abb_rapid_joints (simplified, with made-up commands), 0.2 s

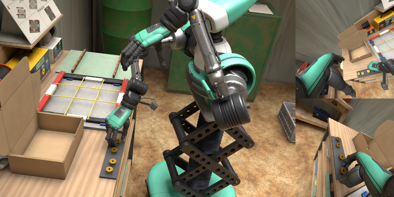R joints 92 -5 -92 81 54 -64 55, 466 232 887, 0 -1 -100, 78 63 0, 31, tips 15 24 124, 24 70 125, 7 70 125, -10 41 65, -22 39 59. L joints 116 67 -48 104 88 -114 34, 413 323 1268, 0 0 -100, -100 0 0, 96, tips 15 12 123, 21 -106 124, 4 -106 125, -13 -107 122, -28 -104 102. Torso joints 220. Base. Camera 589 1151 1701, -20 -81 -55, -98 18 9
T_ROB_R: MoveAbsJ [92.3,-4.6,-92.5,81.1,54.1,-63.9,54.9], v10, fine, tool0;
T_ROB_R: g_MoveTo 31.2;
T_ROB_R: Set_thumb [15.2,23.7,124.4];
T_ROB_R: Set_index [23.7,69.8,125.3];
T_ROB_R: Set_middle [6.8,69.9,125.0];
T_ROB_R: Set_ring [-9.7,40.7,65.4];
T_ROB_R: Set_little [-21.7,39.0,59.2];
T_ROB_L: MoveAbsJ [116.1,66.7,-48.4,103.8,87.9,-114.4,34.0], v10, fine, tool0;
T_ROB_L: g_MoveTo 96.0;
T_ROB_L: Set_thumb [15.0,12.0,123.1];
T_ROB_L: Set_index [21.1,-105.7,124.2];
T_ROB_L: Set_middle [4.0,-106.2,125.3];
T_ROB_L: Set_ring [-12.6,-106.9,121.5];
T_ROB_L: Set_little [-28.1,-104.4,102.2];
Set_torso [220.1];
Set_base [0.0,0.0,0.0];

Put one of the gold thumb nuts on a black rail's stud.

T_ROB_R: g_MoveTo 18.5;
T_ROB_R: Set_thumb [15.2,32.7,124.4];
T_ROB_R: Set_index [23.7,61.8,125.3];
T_ROB_R: Set_middle [5.8,61.9,125.0];
T_ROB_R: Set_ring [-9.7,40.7,64.9];
T_ROB_R: Set_little [-21.6,38.9,59.2];
Set_base [0.1,-0.1,0.0];
